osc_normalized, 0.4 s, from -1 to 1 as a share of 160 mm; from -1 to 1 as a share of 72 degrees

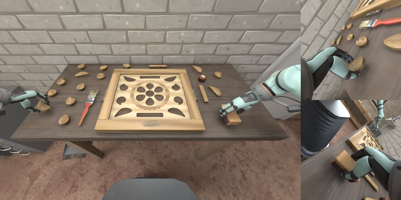R 424 -344 46, 1 0 -100, -7 100 0, 44, tips 14 13 105, 17 74 107, 3 66 106. L 468 496 39, 0 -1 -100, -95 32 0, 30, tips 13 -16 104, 18 -57 105, 4 -60 105. Base. Head 0 40. Camera 183 0 451, 61 0 -79, 0 -100 0

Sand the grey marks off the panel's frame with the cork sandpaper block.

[-0.056, 0.436, 0.242, -0.002, 0.006, 0.163, 0.26, -0.009, 0.003, 0.000, 0.000, 0.000, 0.000, 0.000, 0.000, 0.000, -0.001, -0.118, 0.246, 0.000, 0.000, 0.000, 0.61, 0.000, 0.000, 0.000, 0.000, 0.000, 0.000, 0.000, 0.000, 0.000, 0.000, 0.000, 0.000, 0.000, 0.000]
